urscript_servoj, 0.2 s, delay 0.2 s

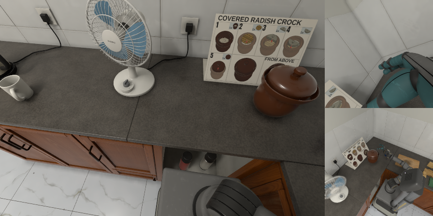R joints 125 72 114 118 58 -36 -39, 446 -327 265, 98 12 -18, 13 -99 3, 81, tips 13 -10 103, 18 89 104, 3 89 105. Torso joints 394. Base. Camera 12 169 553, 59 9 -80, 15 -99 0
servoj([2.1796, 1.2529, 1.9979, 2.0660, 1.0208, -0.6233, -0.6847])
rq_move(0)
set_thumb([0.013, -0.010, 0.103])
set_index([0.018, 0.089, 0.104])
set_middle([0.003, 0.089, 0.105])
set_torso([0.394])
set_base([0.000, 0.000, 0.0000])

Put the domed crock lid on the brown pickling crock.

servoj([2.1848, 1.2356, 1.9941, 1.9781, 1.1295, -0.5712, -0.8013])
set_thumb([0.013, -0.010, 0.104])
set_index([0.019, 0.088, 0.105])
